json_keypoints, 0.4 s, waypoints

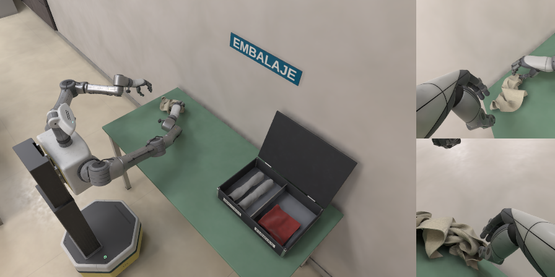R 900 104 57, 76 34 -56, 51 22 83, 18, tips 16 34 133, 25 68 135, 6 69 135, -11 67 132. L 745 287 173, 30 -6 -95, -93 19 -31, 44, tips 14 -20 135, 25 -81 136, 7 -80 135, -12 -81 131. Base. Camera -159 -1231 1603, 48 47 -75, 72 -70 2
{"right": {"points": [808.8, 63.5, 123.6, 889.8, 99.6, 40.7, 909.5, 108.2, 72.4], "thumb": [15.9, 34.1, 133.4], "index": [24.8, 67.8, 134.9], "middle": [6.3, 69.4, 134.9], "ring": [-11.5, 67.1, 131.5]}, "left": {"points": [709.3, 294.9, 287.7, 715.3, 293.1, 163.6, 775.2, 281.3, 183.2], "thumb": [13.6, -20.4, 134.6], "index": [25.2, -81.1, 135.7], "middle": [6.8, -80.5, 135.4], "ring": [-11.6, -81.1, 131.2]}, "base": [0.0, 0.0, 0.000]}

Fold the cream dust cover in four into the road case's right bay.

{"right": {"points": [805.8, 61.2, 121.9, 888.9, 98.2, 42.4, 903.8, 104.8, 66.2], "thumb": [16.8, 37.7, 134.2], "index": [24.8, 61.0, 135.3], "middle": [6.3, 61.3, 135.3], "ring": [-11.5, 58.7, 131.7]}, "left": {"points": [709.4, 294.9, 287.8, 715.3, 293.1, 163.7, 775.4, 281.2, 183.4], "thumb": [13.4, -20.5, 134.6], "index": [25.3, -80.9, 135.7], "ring": [-11.6, -80.9, 131.2]}, "base": [0.0, 0.3, 0.000]}
